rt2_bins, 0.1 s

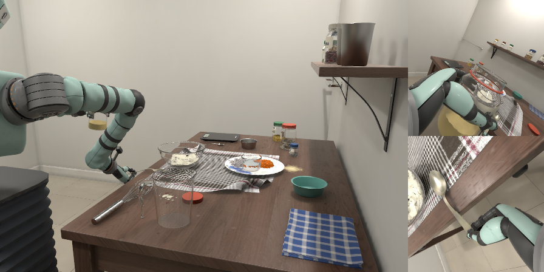R 551 -215 -11, 99 -8 -15, -17 -44 -88, 0, tips 14 35 104, 18 42 106, 4 41 104. L 603 -34 224, -40 -88 -26, -90 42 -5, 73, tips 12 9 103, 17 -80 105, 3 -74 107. Camera -612 -887 468, 93 28 -24, 29 -96 0

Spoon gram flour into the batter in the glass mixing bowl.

0 127 130 133 128 128 128 255 128 128 128 128 128 128 128 128 128 128 128 128 129 122 128 70 128 128 128 128 128 128 128 128 128
